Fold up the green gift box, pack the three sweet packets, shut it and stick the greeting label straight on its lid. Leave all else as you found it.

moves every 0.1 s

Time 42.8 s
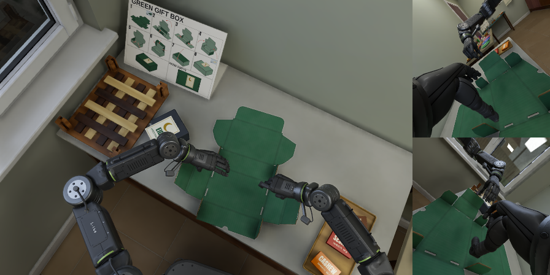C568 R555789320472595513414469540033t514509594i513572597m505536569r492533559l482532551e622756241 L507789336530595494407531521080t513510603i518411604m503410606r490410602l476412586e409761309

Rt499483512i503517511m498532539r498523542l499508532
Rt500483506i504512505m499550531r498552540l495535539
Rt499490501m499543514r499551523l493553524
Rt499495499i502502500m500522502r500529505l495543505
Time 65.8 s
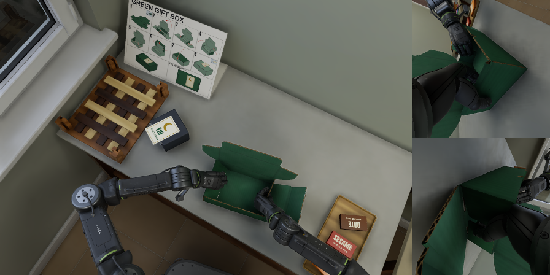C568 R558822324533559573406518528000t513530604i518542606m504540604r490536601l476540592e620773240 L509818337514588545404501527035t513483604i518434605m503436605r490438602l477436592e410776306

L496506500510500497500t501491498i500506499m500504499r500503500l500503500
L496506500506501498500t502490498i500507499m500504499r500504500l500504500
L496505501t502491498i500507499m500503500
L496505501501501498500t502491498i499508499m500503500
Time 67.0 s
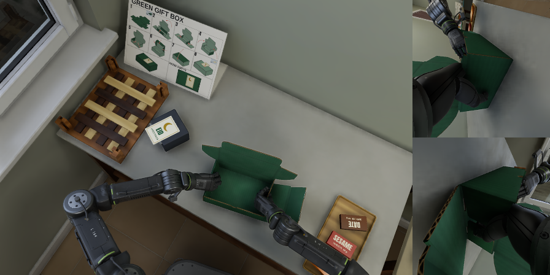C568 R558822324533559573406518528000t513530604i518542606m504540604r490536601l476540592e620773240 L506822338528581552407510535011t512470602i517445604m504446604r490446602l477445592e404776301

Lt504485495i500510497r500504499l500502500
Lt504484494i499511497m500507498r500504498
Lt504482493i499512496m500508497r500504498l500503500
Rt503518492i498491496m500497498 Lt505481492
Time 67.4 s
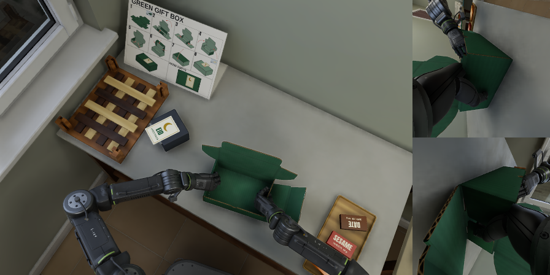C568 R558822324533559573406518528000t513530604i518542606m504540604r490536601l476540592e620773240 L506822338527581552406509534008t512469602i517448604m504448604r490448602l477447592e404776301

Lt505480492i500511496m500508497l500502500
Lt506479491l500502500
Lt506478490i500510496m500507497l500502499
Lr500503499l500503499
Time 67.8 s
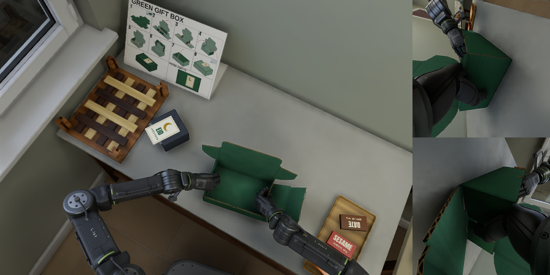C568 R558822324533559573406519528000t513531604i516543605m504540604r489536601l476540592e620773240 L506822338526581552406509534004t512467602i518451604m503450604r490449601l477449592e404776301

hold
L501503501499504496500m500507496l500502500
L502506503497509492500
L502508505497511490500
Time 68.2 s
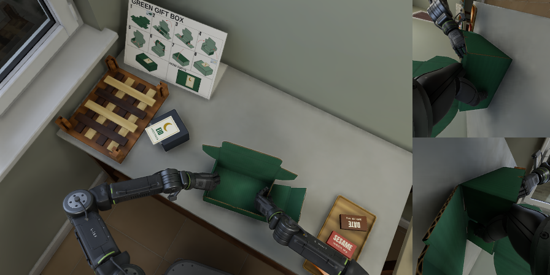C568 R558822324533559573406519528000t513531604i516543605m504540604r489536601l476540592e620773240 L506822338530581550408511537004t512468602i518452604m503451604r489450601l477449592e404776301

L502511505l500503499e502502501
L502513503500503497500t504476488i499510496m501505499r500502500l500502499e504501503
L503514502502498503500m501505498e506499505
R500501501501500500500 L503515500504495508500
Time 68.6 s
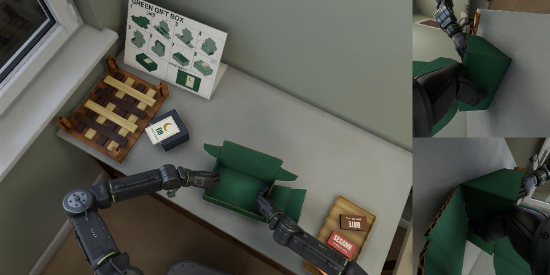C568 R558822324533559573406519528000t513531603i516543606m504540604r489536601l476540592e619773240 L506822339534581547409515540003t511467602i518452604m504451604r489450602l477448592e404774303

L505516500506493511500
Rt503517494 L504513501505494508500r501503499l500502500
L502508501502499501500
L500506502498505493500
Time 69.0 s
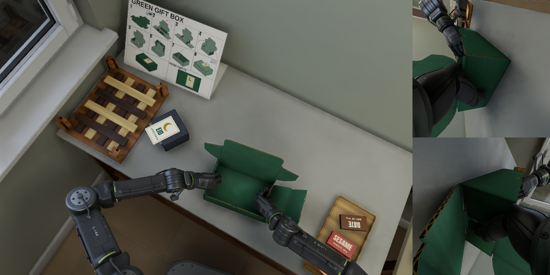C568 R558822324533559574406518528000t513531604i516543606m504540604r490536601l476540592e619773239 L507822339523582552406505535003t509467602i517451604m504450604r490450602l476449592e406774304

L499505502496510487500l501502499
R501501501 L498506503496510486500l501503499
L499509503498506490500e497502497
L500512502501502496500l501502500
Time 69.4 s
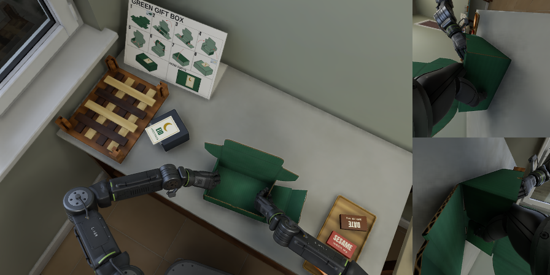C568 R558822324533559574406518528000t513531604i516543606m504540604r490536601l476540592e620773239 L507822339535581546410515541004t510468602i517452604m504451604r490450602l477449592e404772303

L501514501503497504500
L502514499504494508500
L503515499505493510500
L504514500505493509500
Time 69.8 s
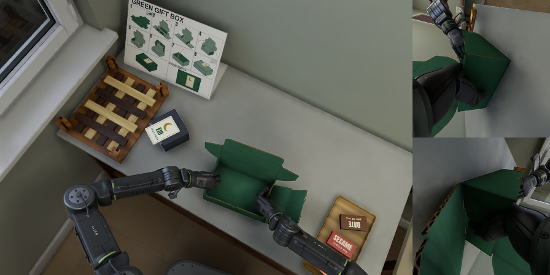C568 R558822324534559574406519528000t513531604i516543606m504540604r490536601l476540592e620773239 L506823339528582550407509537003t509467601i517451604m504450604r490449602l476448592e406770305

L503513501504495506500
Rt502517493 L502511501503496505500
L502508501502496506500
L502506501502496506500
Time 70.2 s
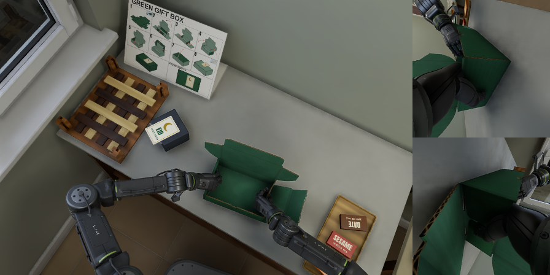C568 R558822324534559574406519528000t513531604i516543606m504540604r490536601l476540592e620773239 L507823339519582555405501532004t508467601i517451604m504450604r490449602l476449592e407771306

hold
hold
hold
hold
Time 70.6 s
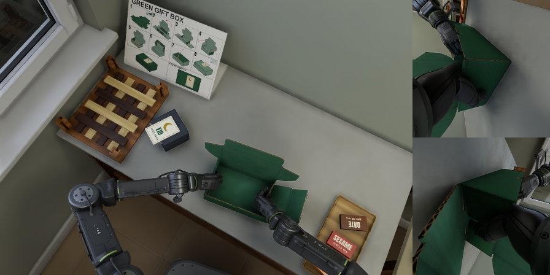C568 R558822324533559574406518528000t512531604i516543606m504540604r490536601l476540592e620773239 L507823339516581556405497530004t509467602i517451604m504450604r490450602l476450592e408772306

L501507502498503498500
L502506504497507495500
L502506505496509492500
L502506506495511491500
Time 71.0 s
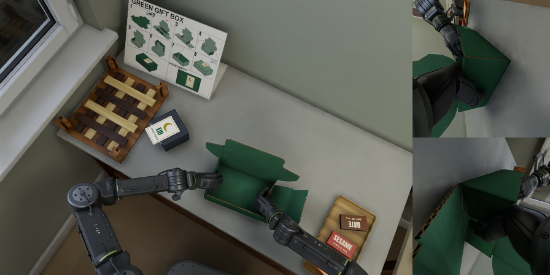C568 R558822324534559574406518528000t513531604i516544606m504540604r490536601l476540592e620773239 L508823340522581554407502536004t509467602i517451604m504450604r490450602l477450592e408771306

L501506505494512488500
L500505505494512486500
L499508503496508488500e497510495
L500511501498504493500e500507498
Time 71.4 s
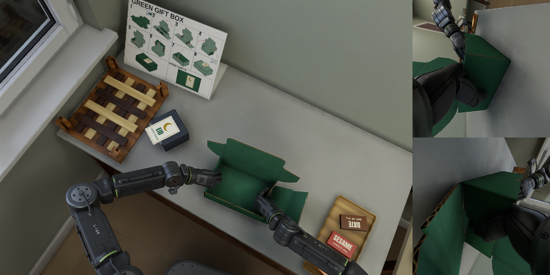C568 R558822324533559574406518528000t513532604i516544606m504540604r490535601l476540592e620773239 L508822341537581546412515545004t509469602i517453604m504451604r490450602l477449592e407770306

L501513500502500500500e504496504
L502514499504496506500
L503514499505494509500
Rt501516494 L504515499505493509500
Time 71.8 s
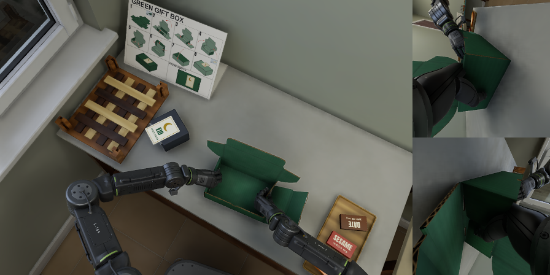C568 R558822324534559574406518528000t513532604i516544606m504540604r490535601l476540592e620773239 L508823341531582549409510541004t509468602i517452604m504451604r490450602l477449592e408766308

L503514499504494507500
L502513500503496505500
L502510500503497505500
L502506501503496506500
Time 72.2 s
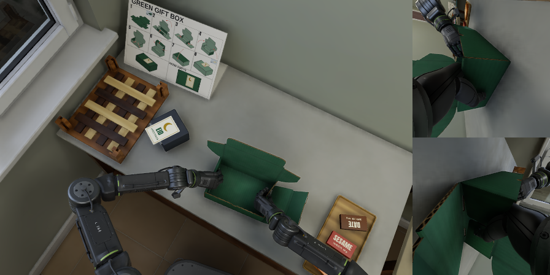C568 R558822324534559574406518528000t513531604i516544606m504540604r490535601l476540592e620773239 L508823341523582553407502537004t508468602i517452604m504451604r490450602l476449592e409766309

hold
hold
L501506501
hold
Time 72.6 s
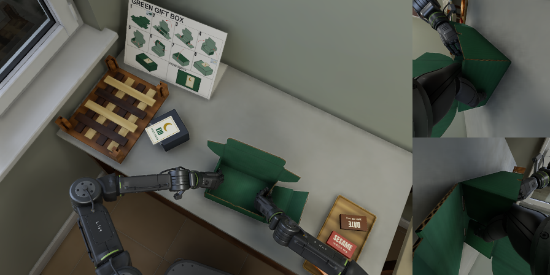C568 R558822324534559573406518528000t513531604i516544606m504540604r490535601l476540592e620773239 L508823341518581556406498534004t509468602i517452604m504451604r490450601l477450592e410766309

hold
L500506500498503498500t506482493i500507497m500503499r500502500
L499505501497507495500t506486495i500504498m500502499r500501500
L498504501495509493500t505489497i500503499m500501500l500501500
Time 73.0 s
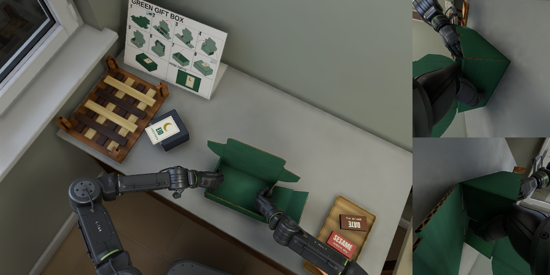C568 R558822324534559573406518528000t513531604i516544606m504540604r490535601l476540592e620773239 L508823341523581554408501538005t509468602i517451604m504451604r490450602l477450592e410766309

L498503501495510491500t505491497i500502499
Rt500517493i501488495r501497498 L498503502494511489500t505492498i500501500m500500501l501500500
L497504503495511487500t505493498
Ri500489496 L498507502496508488500t505493499i500499500
